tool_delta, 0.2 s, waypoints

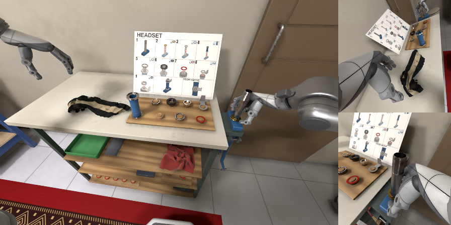R 277 364 385, -48 87 -4, -9 0 100, 37, tips 13 13 126, 16 84 125, 7 47 83, -11 44 71. L -435 213 458, 0 100 0, -82 0 -57, 81, tips 11 -2 134, 25 -100 136, 7 -100 135, -11 -100 131. Base. Head 5 42. Camera 389, 0 67 74, 100 0 0

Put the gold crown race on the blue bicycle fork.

R515500460500499500498t501503499i500500499m500500500r500500500 L500500500500500501499t500501500i500500500m500500500r500500500 B500500500 E502498
